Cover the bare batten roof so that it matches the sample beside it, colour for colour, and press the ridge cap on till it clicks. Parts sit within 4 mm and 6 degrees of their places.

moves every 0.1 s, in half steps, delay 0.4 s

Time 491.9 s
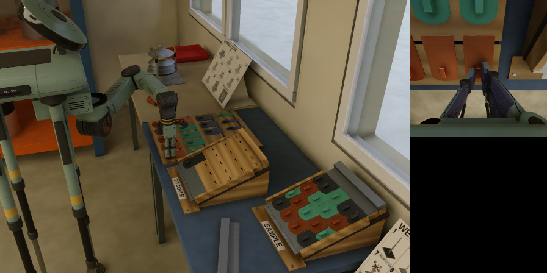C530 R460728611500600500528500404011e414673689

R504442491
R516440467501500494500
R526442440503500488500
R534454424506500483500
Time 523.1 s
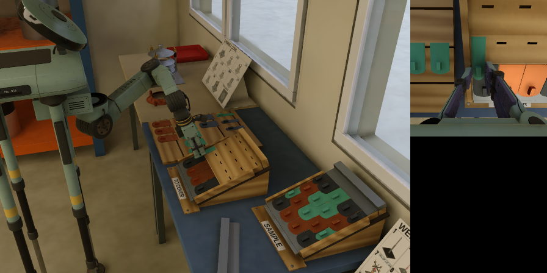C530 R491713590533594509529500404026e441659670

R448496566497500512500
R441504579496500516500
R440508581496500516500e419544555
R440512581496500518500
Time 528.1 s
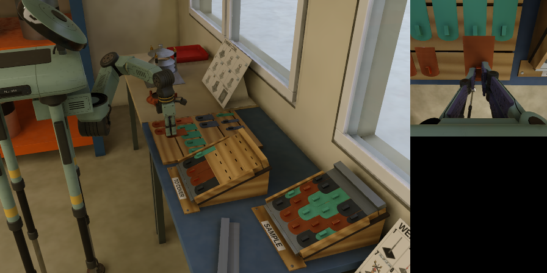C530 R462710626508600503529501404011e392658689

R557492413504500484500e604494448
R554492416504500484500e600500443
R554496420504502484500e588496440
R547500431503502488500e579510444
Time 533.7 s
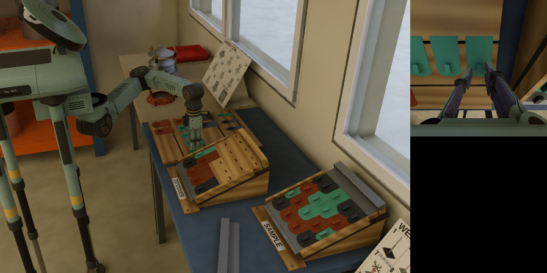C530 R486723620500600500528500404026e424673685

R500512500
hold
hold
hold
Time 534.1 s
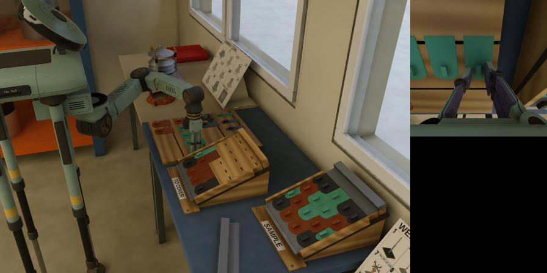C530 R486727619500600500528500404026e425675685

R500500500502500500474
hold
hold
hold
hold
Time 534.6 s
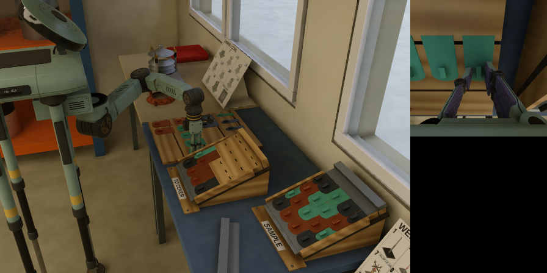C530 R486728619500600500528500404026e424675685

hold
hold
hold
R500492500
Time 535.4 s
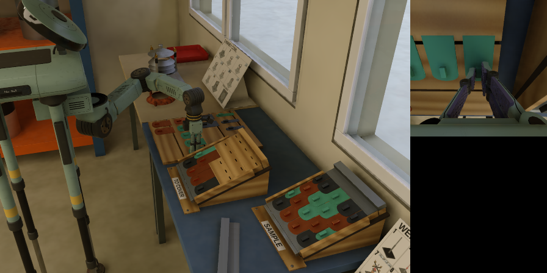C530 R486728619500600501528501404011e425675685

R504416472501500494500
R507420450502500490500
R510434430506500485500e537454464
R512450412506500483500
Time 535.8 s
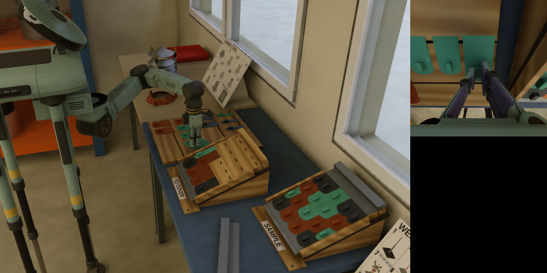C530 R487716618501600501528500404011e425668683

R514466405505500481500
R516482403505500481500
R517496401504500482500e558472437
R517506401504500482500e570500436
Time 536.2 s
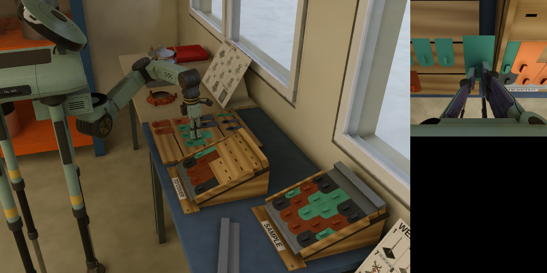C530 R488702607509600504528501404011e430660678

R518512406504500482500e569506434
R518522416504500484500e554498435
R516526430503500488500e540494444
R516530448e533504454
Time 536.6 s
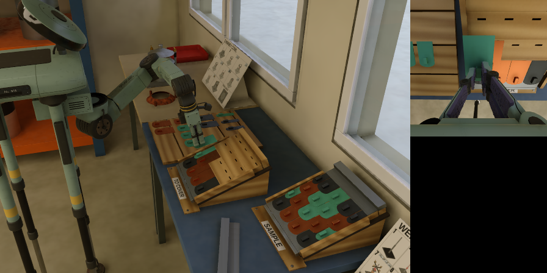C530 R492699582524597508529501404011e445652661

R516534469
R512532484
R507524496
R504514499
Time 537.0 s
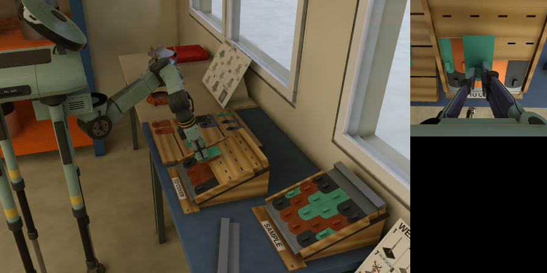C530 R495704567532594511529501404011e456651648

R502506500
hold
R500500500500500498500
R500500500
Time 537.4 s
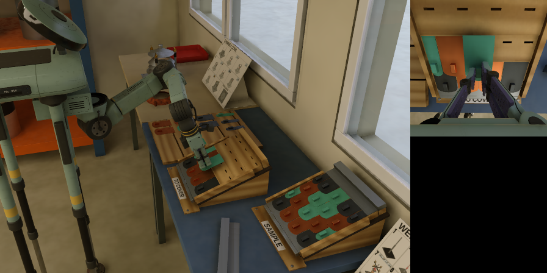C530 R497710565532594510529501404011e458654647

hold
hold
R502504500
R504508501500500502500
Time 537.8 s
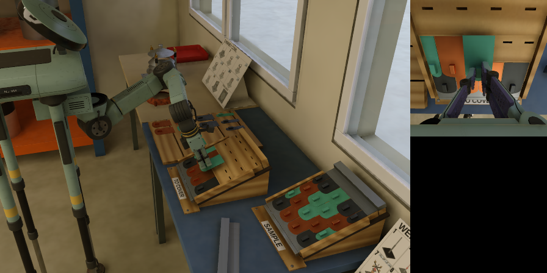C530 R497710565533594510529500404011e458654647

R504512501
R503514503
R503512503
R504510501
hold
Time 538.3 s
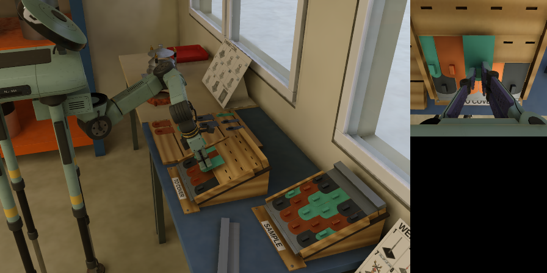C530 R498711565532594510529501404011e458654647

R502502500
hold
hold
R500500500500500500515
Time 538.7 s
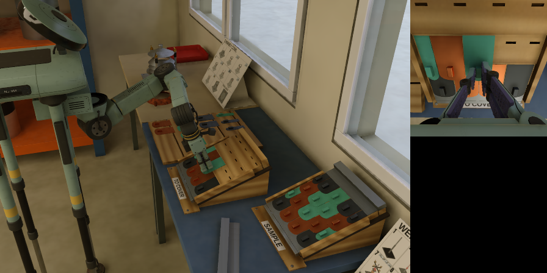C530 R499714565532594510529500404011e458656647

hold
hold
hold
hold
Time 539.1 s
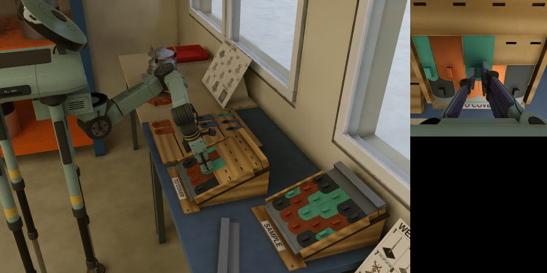C530 R499714565532594510529500404011e458656647

hold
R498498500
R494486499
R489476504
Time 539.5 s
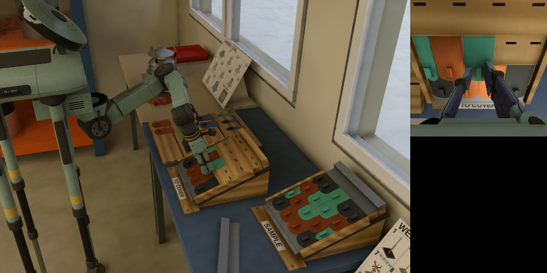C530 R499714565532594510529500404026e458656647

R478476526
R463482551500500502500
R454490574497500505500
R449496587496500507500
R447502594498500510500e431526586
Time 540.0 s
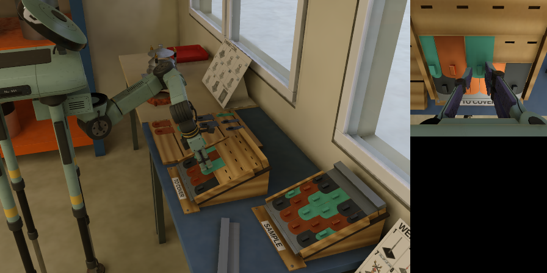C530 R497711566532594510529500404026e458654647

R447504594497500512500e426534581
R447506594497500512500e418536577
R447506596497500512500e411538572
R449508597497500514500
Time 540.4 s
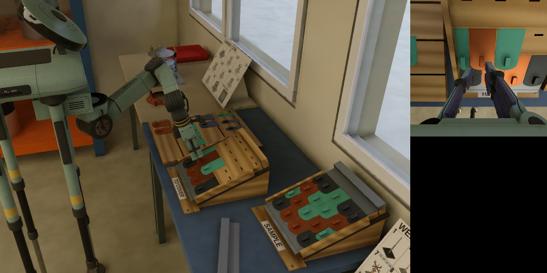C530 R486709585528596508529500404026e443656667

R450510593497500514500
R449510595499500512500e391522546
R450510593499500512500e385508535
R449510595497500512500e385520529
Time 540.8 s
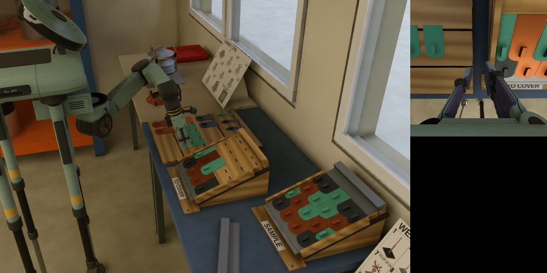C530 R476710603522597505528499404026e429663680

R450512593497500512500e385514518
R449514595497500512500e386504506
R450514593497500512500e388490495
R452516591497500512500e398490489
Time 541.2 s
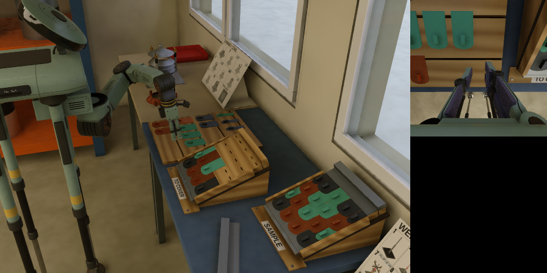C530 R465712624513599503528499404026e405669691

R453516586498500510500
R459518579500500508500e431508488
R466518568e434488483
R474518551501500502500e448488484
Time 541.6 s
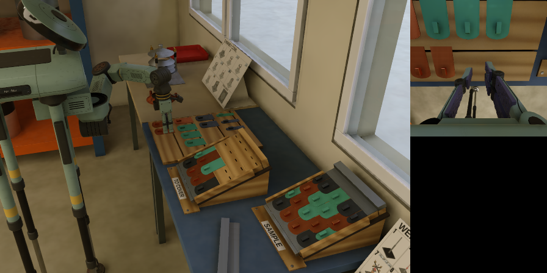C530 R454715644505600500528499404026e379671693

R478520540
R488520524
R496518509
R500510502
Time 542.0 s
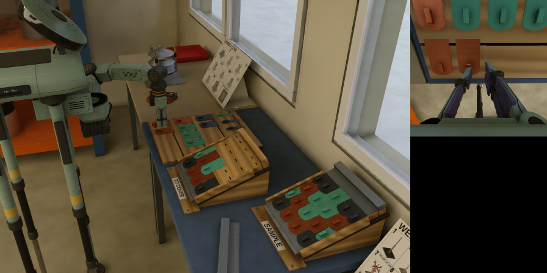C530 R445719662500600499528499404026e360671689

hold
hold
R500506498
R500514498
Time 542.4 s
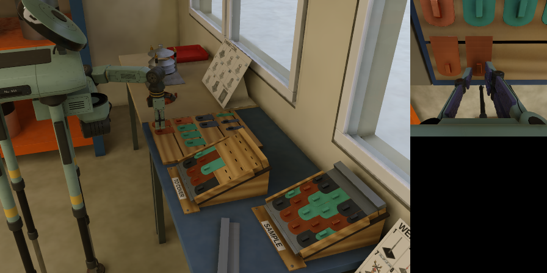C530 R444723665500600500528500404026e357673689

R500520500
R500520500500498500500
R500514500
R500510500
hold
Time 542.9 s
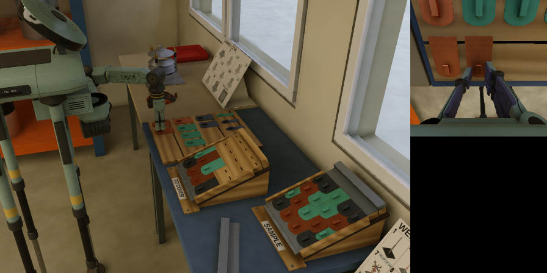C530 R444724665500600500528500404026e357673689

hold
hold
R500500500500500500474
hold
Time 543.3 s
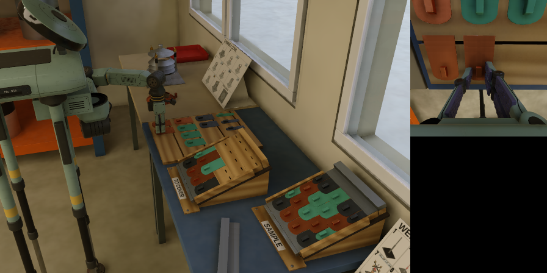C530 R444728665500600500529500404026e357675689

hold
hold
hold
hold
hold
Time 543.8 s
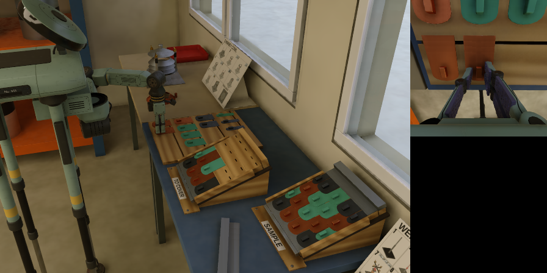C530 R444728665500600500529500404022e357675689

hold
R500492500
R500480500
R503464495
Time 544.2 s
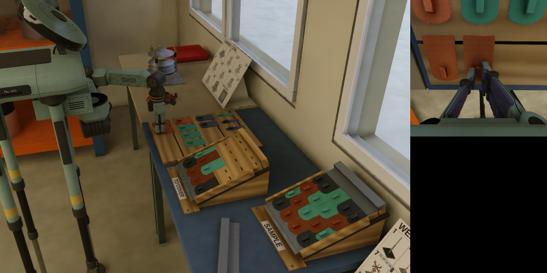C530 R444728665500600500529500404011e357675689

R508450483
R517448461
R532458434500500498500
R542468415501500496500
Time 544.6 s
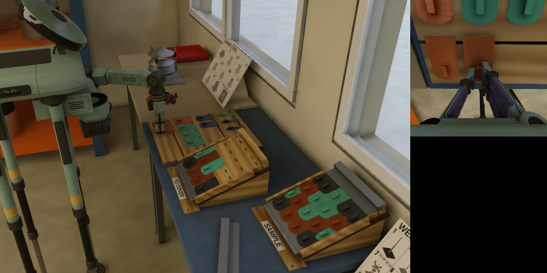C530 R444726665500600500529500404011e357674689

R544474410501500494500
R544478410500500492500
R545482406500502490500
R547484406502502490500e595480498
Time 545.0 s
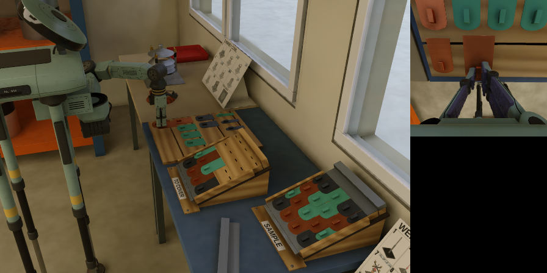C530 R448715656501600501529500404011e364666689

R547484406502500490500e608494496
R547486406500500490500e613502491
R547488406501500488500e614498479
R547488404503500488500e620500470
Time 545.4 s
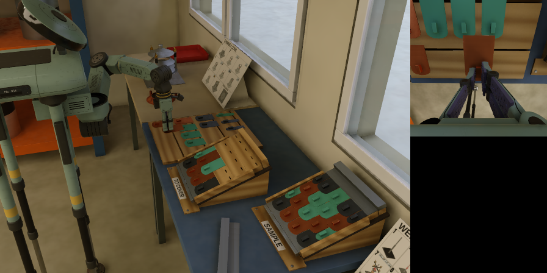C530 R458710633507600503528501404011e387656689

R547490404503500488500e619496458
R548492407502500490500e609486447
R546492410502500490500e606498443
R549492405503500488500e602496433
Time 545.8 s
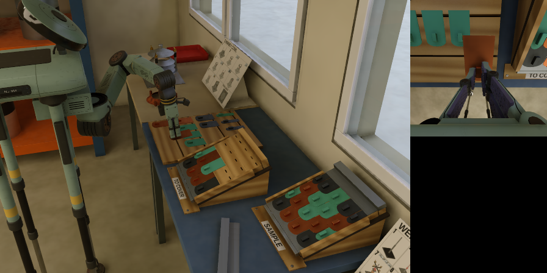C530 R468707613514599505529500404011e413655684

R548494407503500488500e595500428
R548494407503502488500e590506422
R548496409502502490500e576498419
R548500409502500490500e563488416
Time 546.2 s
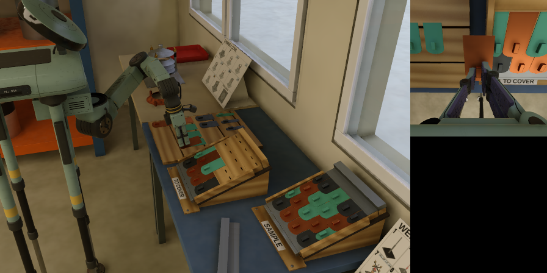C530 R478705592521598507529500404011e437653670

R548500410500500490500
R543504420500500492500e548506425
R541506431e550530434
R536512445e539530446
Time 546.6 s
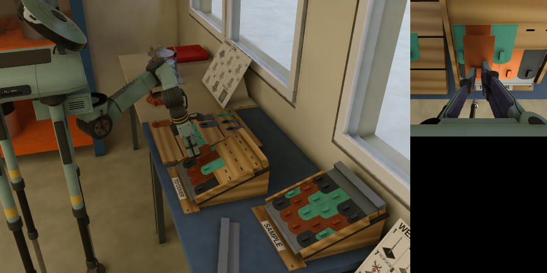C530 R489704572528596509528501404011e454652652

R530518460500502498500e524516458
R522522476e514512476
R514520493
R508516500
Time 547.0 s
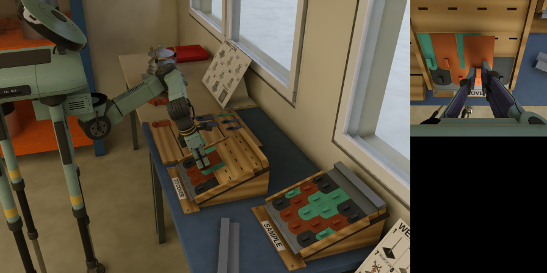C530 R496705556532594510529500404011e462655639

hold
hold
hold
hold
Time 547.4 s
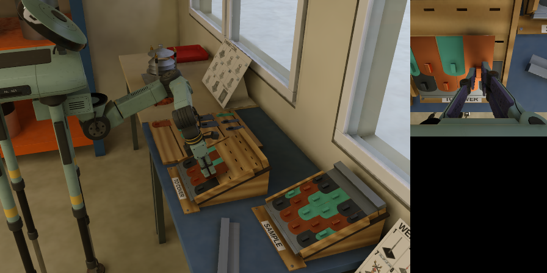C530 R501709550532594510528501404011e466658633

hold
R502504500500498500500
R503508503
R503512503
R504514501
R504512501
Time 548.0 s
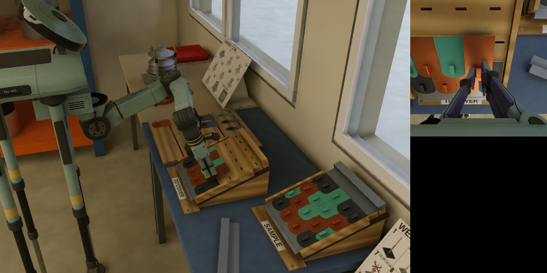C530 R502710550533594510528500404011e466658633

R504510501
hold
hold
hold
